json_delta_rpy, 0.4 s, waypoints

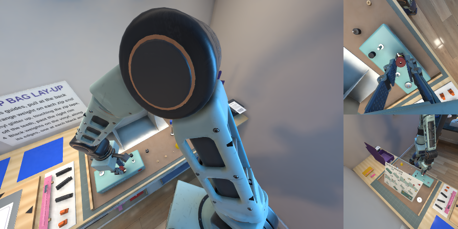R 82 444 942, -1 0 -100, -92 -39 1, 25. Base. Camera -6 157 1526, 63 19 -75, 29 -96 0

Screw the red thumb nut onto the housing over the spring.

{"arm": {"position": {"x": 1.2, "y": -0.6, "z": -1.9}, "rotation": {"roll": -0.5, "pitch": -0.4, "yaw": -48.5}, "grip": 0.10}}
